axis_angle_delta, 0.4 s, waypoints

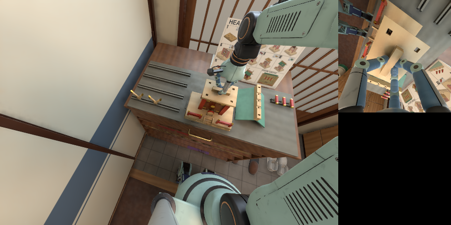R 414 102 188, -4 -1 -100, 100 -1 -4, 11, tips 0 -23 146, 3 5 145, -9 5 143. Base. Camera 30 228 641, 40 12 -91, 30 -95 0

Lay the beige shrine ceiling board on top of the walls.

position: 0.1 0.3 -0.6; rotation: -0.57 0.51 0.64 1.2; gripper: 0.0; thumb: 0.0 2.0 -1.0; index: -0.5 -1.7 -0.8; middle: 0.1 -1.1 -0.4
base: 0.0 0.0 0.0
